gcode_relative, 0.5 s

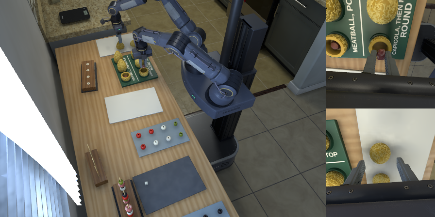R 454 -564 88, 0 0 -100, -1 -100 0, 66. L 388 -237 95, 0 0 -100, -100 6 0, 17. Base. Camera 721 953 1191, -23 -58 -78, -93 37 0

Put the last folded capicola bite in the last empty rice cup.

T1 G91 G1 X-0.1 Y1.5 Z0.8
T2 G91 G1 X0.3 Y2.1 Z-0.8 A0.0 B0.0 C0.0 S16.5
